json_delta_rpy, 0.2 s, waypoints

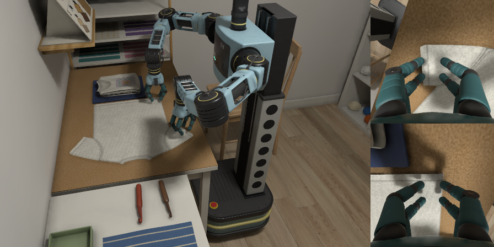R 385 -165 812, 0 0 -100, -100 0 0, 28, tips 19 -22 131, 19 22 131, -19 22 131, -19 -22 131. L 309 117 812, 0 -1 -100, 85 52 0, 29, tips 19 23 131, 19 -23 131, -19 -23 131, -19 23 131. Base. Camera 533 1155 1640, -18 -78 -60, -98 22 0

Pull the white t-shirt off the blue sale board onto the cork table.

{"right": {"position": {"x": -0.3, "y": -0.8, "z": -9.3}, "rotation": {"roll": -0.1, "pitch": 0.3, "yaw": -0.2}, "thumb": {"thumb_x": 0.0, "thumb_y": 0.2, "thumb_z": 0.2}, "index": {"index_x": 0.0, "index_y": 0.4, "index_z": -0.2}, "middle": {"middle_x": 0.0, "middle_y": 0.5, "middle_z": 0.1}, "ring": {"ring_x": 0.0, "ring_y": -0.4, "ring_z": 0.1}}, "left": {"position": {"x": 0.3, "y": 0.1, "z": -8.5}, "rotation": {"roll": 0.0, "pitch": 0.0, "yaw": 0.1}, "grip": 0.27, "thumb": {"thumb_x": 0.0, "thumb_y": 0.1, "thumb_z": 0.7}, "index": {"index_x": 0.0, "index_y": -0.4, "index_z": 0.1}, "middle": {"middle_x": 0.0, "middle_y": -0.4, "middle_z": 0.1}, "ring": {"ring_x": 0.0, "ring_y": 0.4, "ring_z": 0.1}}, "base": {"forward": 0.8, "left": 0.1, "turn_left": 0.0}}
